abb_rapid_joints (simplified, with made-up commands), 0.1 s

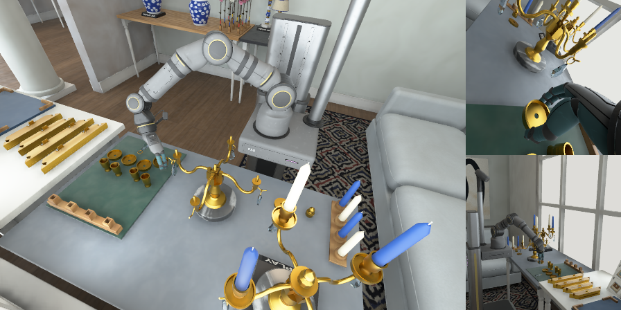R joints 72 52 14 79 26 66 -125, 346 -342 60, 0 -1 -100, 66 75 0, 48, tips 13 6 105, 20 67 105, 5 67 105. Torso joints 526. Base. Camera 791 60 656, -69 -20 -70, -34 94 7
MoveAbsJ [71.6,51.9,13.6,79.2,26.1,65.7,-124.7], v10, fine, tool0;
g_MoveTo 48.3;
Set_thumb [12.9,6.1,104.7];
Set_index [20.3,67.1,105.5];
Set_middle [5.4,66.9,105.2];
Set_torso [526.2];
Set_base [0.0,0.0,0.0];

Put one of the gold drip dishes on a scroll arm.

MoveAbsJ [72.1,39.8,15.8,87.3,24.0,72.6,-126.9], v500, fine, tool0;
g_MoveTo 33.5;
Set_thumb [13.6,16.6,103.9];
Set_index [19.2,60.8,104.5];
Set_middle [5.4,61.4,104.3];
Set_base [-0.1,0.0,0.0];
